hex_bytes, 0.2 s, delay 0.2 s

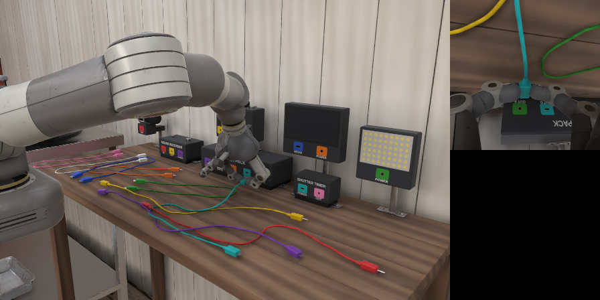R 55 351 983, 18 92 35, -80 -7 60, 10, tips 0 -18 157, 30 126 156, 0 15 160, -30 125 157. Base. Camera 392, 0 25 97, 100 0 0

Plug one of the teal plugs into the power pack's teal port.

8217F28548068087F9FFF800800800800800800800800800800800800800800800
